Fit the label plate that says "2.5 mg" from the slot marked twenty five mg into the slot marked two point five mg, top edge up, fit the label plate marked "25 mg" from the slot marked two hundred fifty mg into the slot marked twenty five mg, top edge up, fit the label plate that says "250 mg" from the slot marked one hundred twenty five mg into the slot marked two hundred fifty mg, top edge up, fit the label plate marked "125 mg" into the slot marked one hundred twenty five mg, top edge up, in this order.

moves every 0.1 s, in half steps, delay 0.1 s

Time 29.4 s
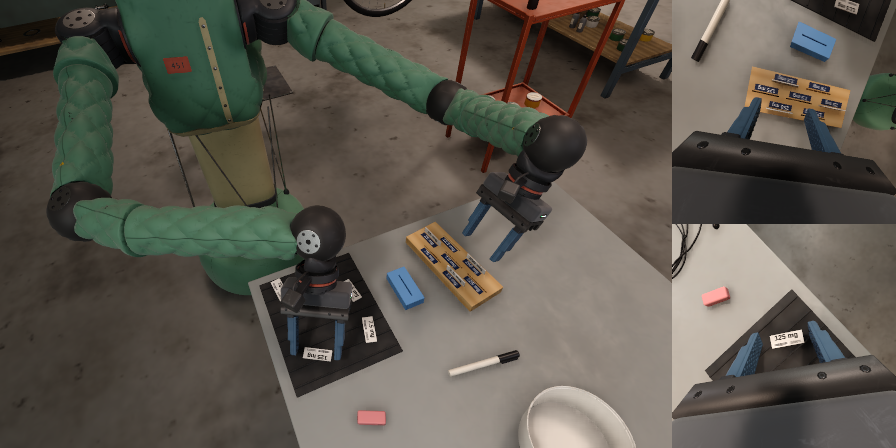C548 R483666323493585448401500514065e367636389 L560651368461589477449500586061e567652495

R500496502
R498498502500500500496
R498500500
R496504498500500500497
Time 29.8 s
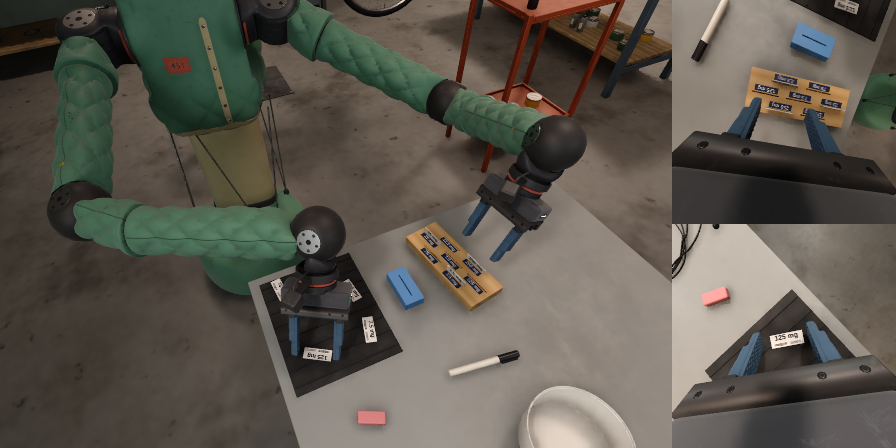C548 R483666323492585448401500514061e367636389 L560651368461589477449500586061e567652495

R496508498
R496508500
R498506500
R498506502
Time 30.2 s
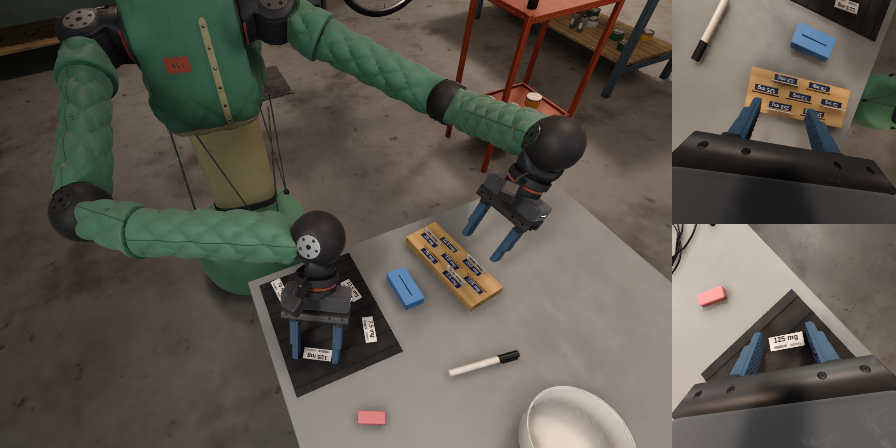C548 R483668322492585448401500514058e367637390 L560651368461589477449500586061e567652495

R498506502
R498506502
hold
hold
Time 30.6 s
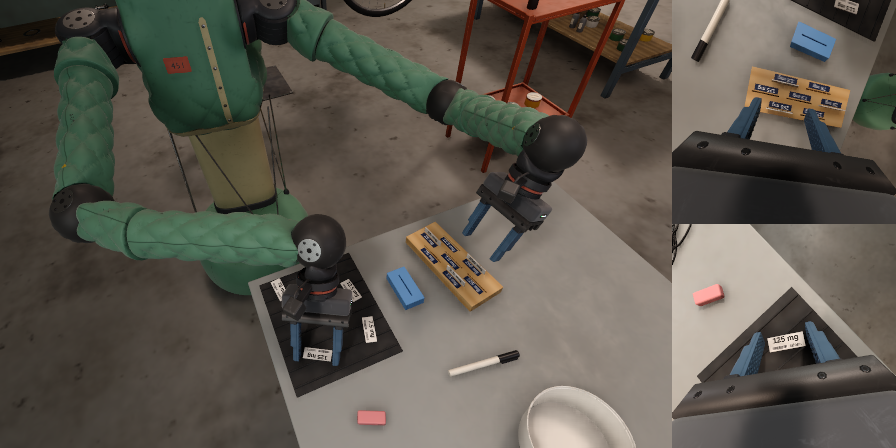C548 R483670322492585448401500514058e367638390 L560651368461589477449500586061e567652495

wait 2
R496496502
R496494503
R496494503
hold
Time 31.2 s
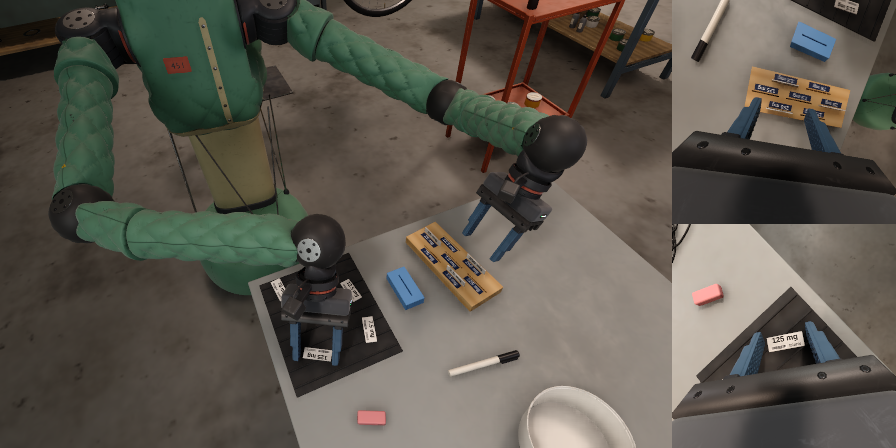C548 R483670322492585448401500514058e367638390 L560651368461589477449500586061e567652495

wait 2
R498498502
hold
R498498502500502500486
hold
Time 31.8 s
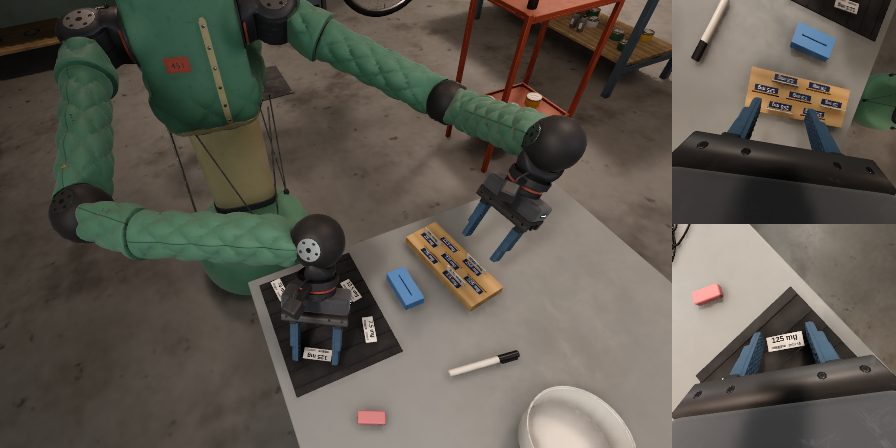C548 R483670322492585448401500515058e367638390 L560651368461589477449500586061e567652495

hold
hold
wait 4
R498482502 L496494500500498500500
R498464502 L492492497500494502497
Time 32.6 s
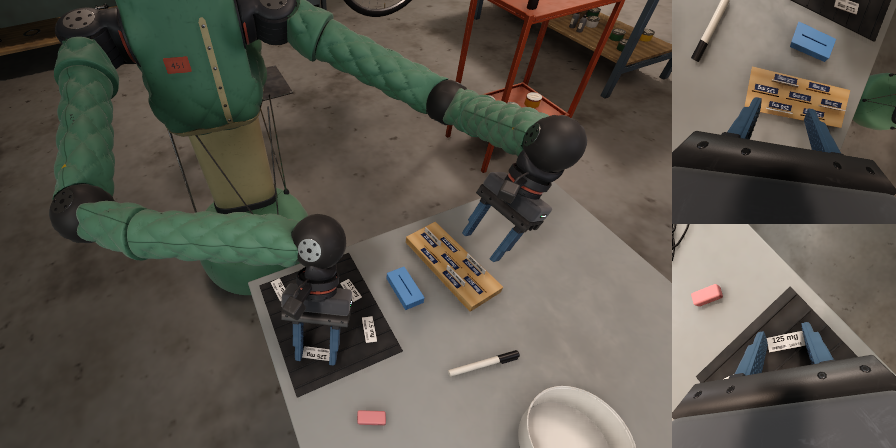C548 R483670322492585448401500515049e367638390 L560651368461589477449500586061e567652495

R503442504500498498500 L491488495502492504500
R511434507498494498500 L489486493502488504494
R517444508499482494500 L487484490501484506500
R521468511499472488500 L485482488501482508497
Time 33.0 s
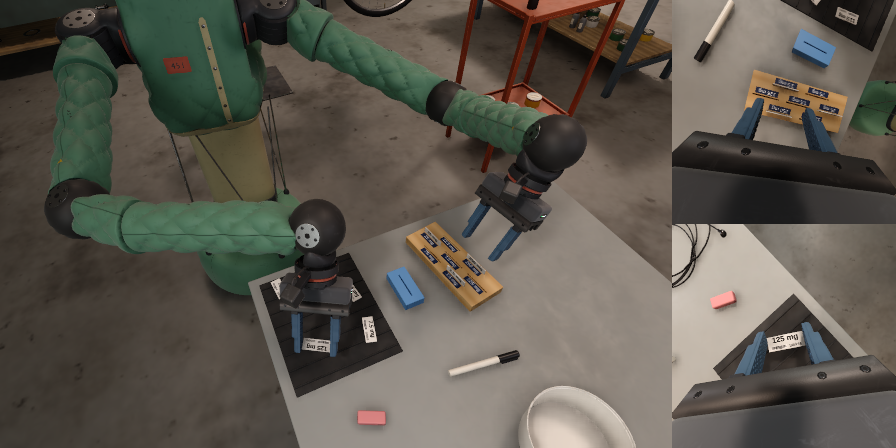C548 R484660323494585447401501513049e368633389 L559650366461589476444498583055e567652494

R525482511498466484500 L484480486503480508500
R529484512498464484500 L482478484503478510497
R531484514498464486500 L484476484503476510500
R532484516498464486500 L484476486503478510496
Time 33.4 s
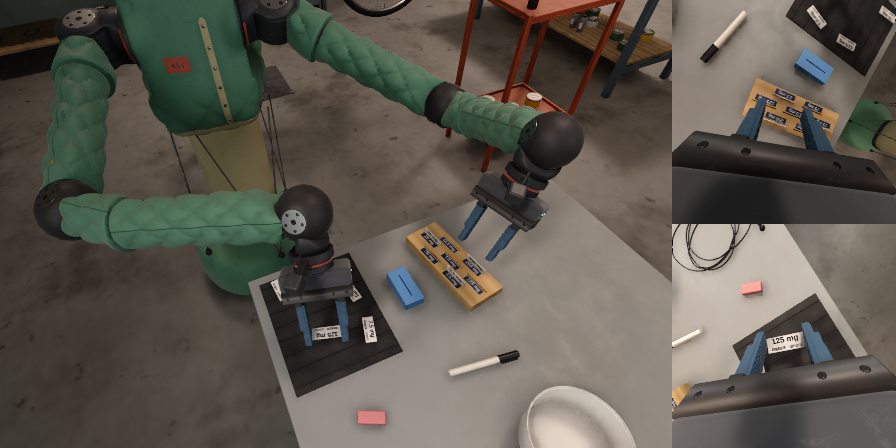C548 R490655325514584447401510490049e363634388 L556646363459587472433492574049e566653492

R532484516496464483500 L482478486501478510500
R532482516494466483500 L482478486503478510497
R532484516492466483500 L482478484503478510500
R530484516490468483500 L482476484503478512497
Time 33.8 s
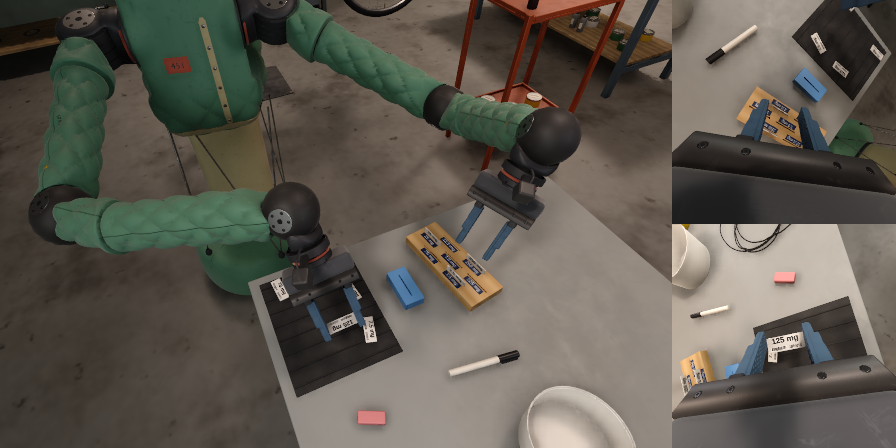C548 R498652328538579452410520463049e358638388 L553642359457584466422484560042e564653490

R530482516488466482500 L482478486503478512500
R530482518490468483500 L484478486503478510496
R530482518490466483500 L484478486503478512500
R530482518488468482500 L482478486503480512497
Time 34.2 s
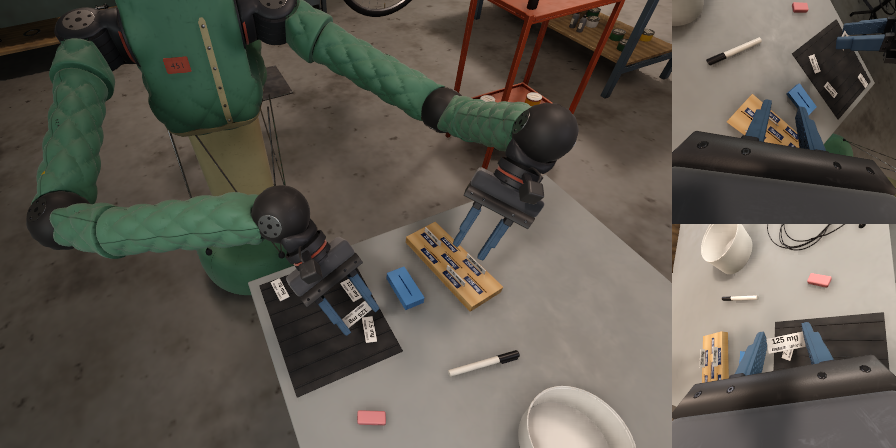C548 R504650331555571456422526443049e355641388 L550639356456581462415477548035e563653488

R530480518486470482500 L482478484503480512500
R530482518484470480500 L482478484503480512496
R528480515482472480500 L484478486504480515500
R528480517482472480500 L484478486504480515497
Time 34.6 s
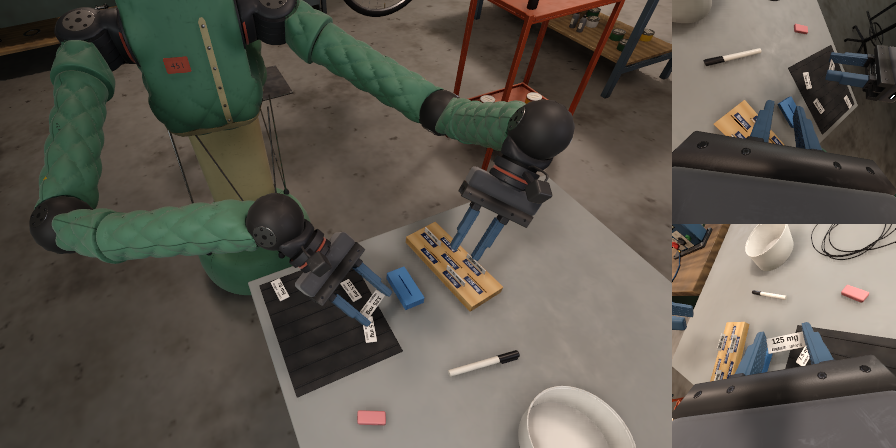C548 R511646334573559465441528424049e354645389 L547635352455578457412468534028e562654486

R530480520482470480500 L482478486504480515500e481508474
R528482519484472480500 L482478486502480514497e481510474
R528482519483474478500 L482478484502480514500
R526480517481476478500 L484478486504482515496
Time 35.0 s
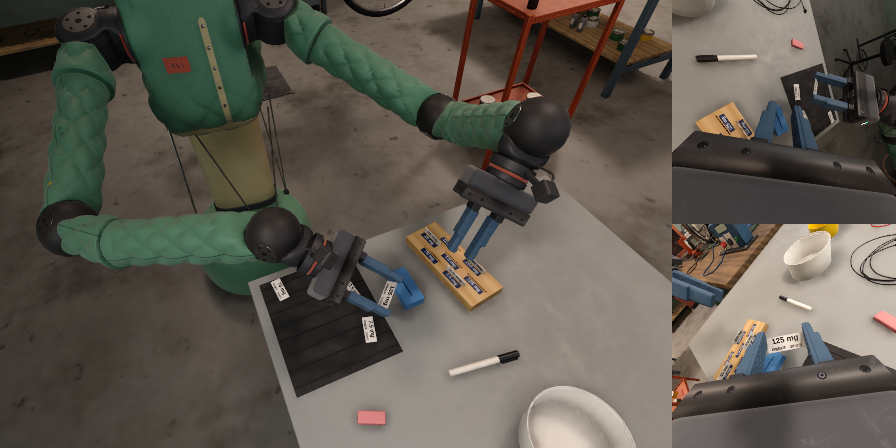C548 R518643338586544475462524411049e354650390 L543631349453574452412457520022e559655483

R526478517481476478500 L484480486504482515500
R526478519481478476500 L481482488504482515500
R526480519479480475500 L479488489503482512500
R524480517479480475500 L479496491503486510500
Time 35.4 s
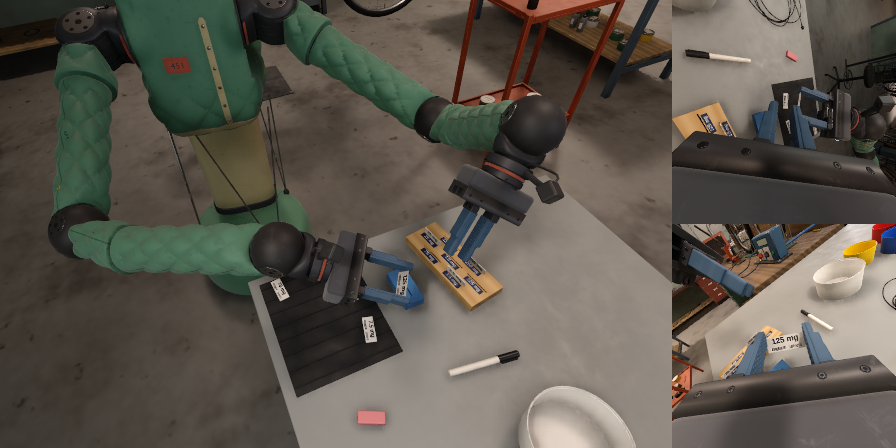C548 R525639341596524487483514402049e358657393 L540627345452570448416446505018e557656480

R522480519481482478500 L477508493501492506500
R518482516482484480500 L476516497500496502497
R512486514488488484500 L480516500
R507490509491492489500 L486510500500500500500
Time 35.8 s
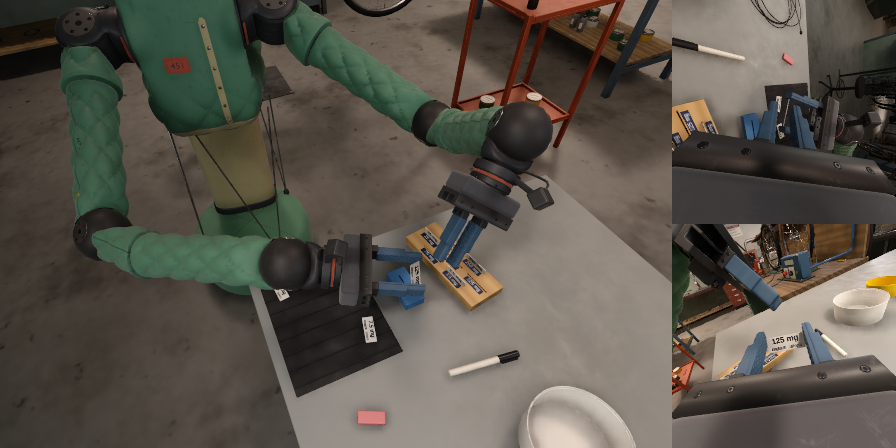C548 R529636344599510497496503400049e363664397 L536630344452569446418443500018e557659480

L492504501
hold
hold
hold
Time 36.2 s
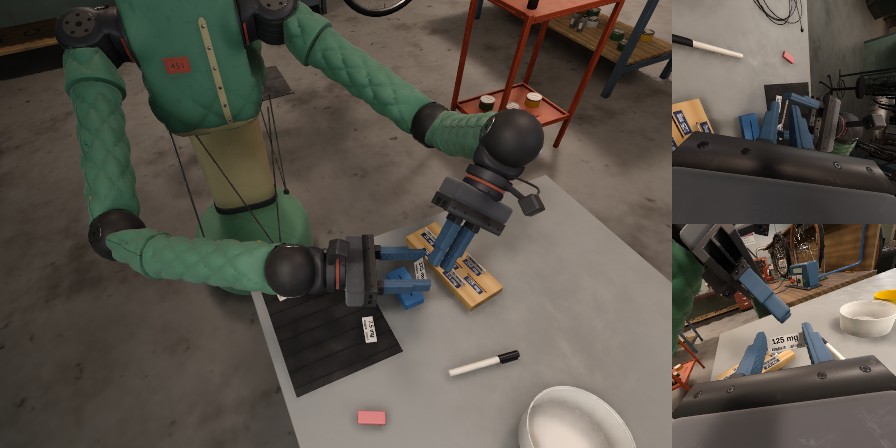C548 R531636345600505500500500400049e367667400 L534632344452569446418443500015e556660481

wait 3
L494498503500500504500
L490500503499502510500
L486506502498502516500
L484508502498502518500
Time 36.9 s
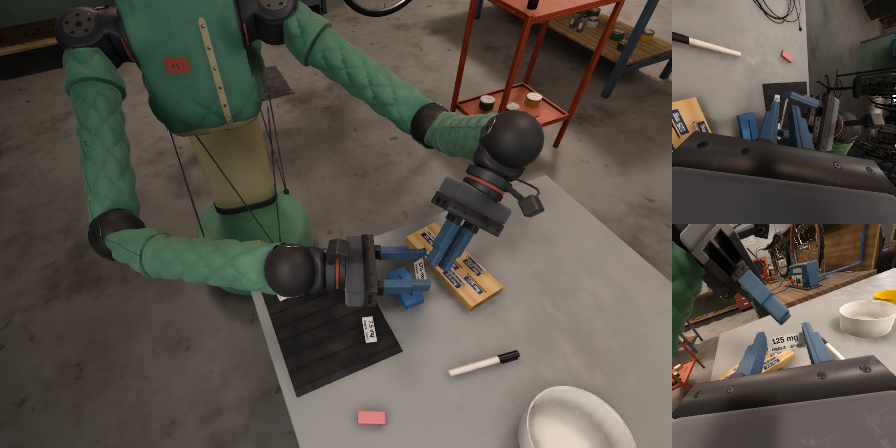C548 R531636345600505500500500400049e367667400 L533632344448566446421439501015e555662481

L482510502498500514500
L482508502499500508500
L482510502
L486510502e485516490
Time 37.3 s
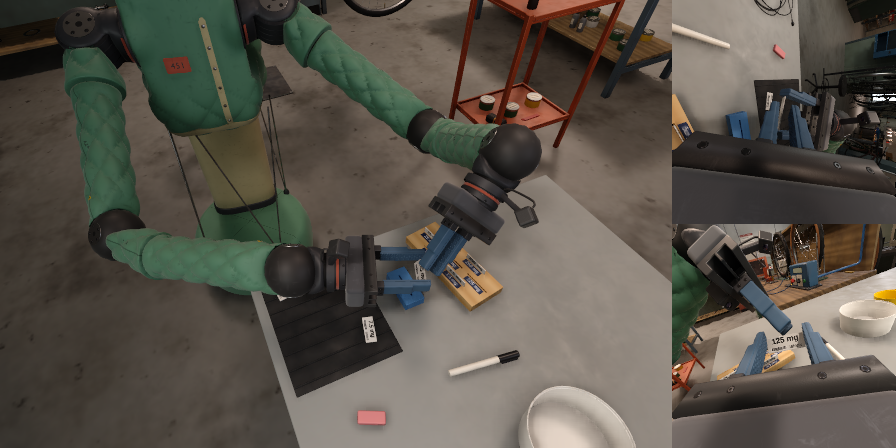C548 R531636345600505500500500400049e367667400 L531635344443561445426432501015e554666482

L490506503
hold
hold
L498494502500500500485
